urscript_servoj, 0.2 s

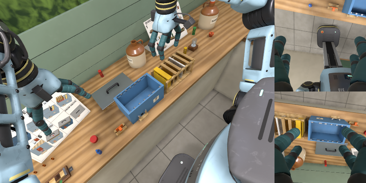R joints 158 37 -124 84 138 -110 -49, 405 -222 1347, -1 0 -100, 3 100 0, 70, tips 19 -42 131, 19 44 131, -19 44 131, -19 -44 131. L joints 145 15 -120 50 -42 115 -58, 478 161 1378, 0 0 -100, 0 -100 0, 112, tips 19 66 131, 19 -66 131, -19 -66 131, -19 66 131. Torso joints 750. Base. Camera 178 133 1673, 46 -36 -81, -75 -64 -15
servoj([2.7497, 0.6473, -2.1569, 1.4631, 2.4170, -1.9119, -0.8547]) # right
rq_move(96) # right
set_thumb([0.019, -0.042, 0.131]) # right
set_index([0.019, 0.044, 0.131]) # right
set_middle([-0.019, 0.044, 0.131]) # right
set_ring([-0.019, -0.044, 0.131]) # right
servoj([2.5255, 0.2663, -2.0930, 0.8751, -0.7369, 2.0104, -1.0195]) # left
rq_move(0) # left
set_thumb([0.019, 0.066, 0.131]) # left
set_index([0.019, -0.066, 0.131]) # left
set_middle([-0.019, -0.066, 0.131]) # left
set_ring([-0.019, 0.066, 0.131]) # left
set_torso([0.750])
set_base([0.000, 0.000, 0.0000])

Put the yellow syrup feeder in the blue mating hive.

servoj([2.6383, 0.7962, -2.1483, 1.5833, 2.2588, -1.8241, -0.8419]) # right
rq_move(141) # right
set_thumb([0.019, -0.031, 0.131]) # right
set_index([0.019, 0.033, 0.131]) # right
set_middle([-0.019, 0.033, 0.131]) # right
set_ring([-0.019, -0.033, 0.131]) # right
servoj([2.5278, 0.2667, -2.0926, 0.8748, -0.7365, 2.0130, -1.0194]) # left
set_base([0.000, 0.000, 0.0002])
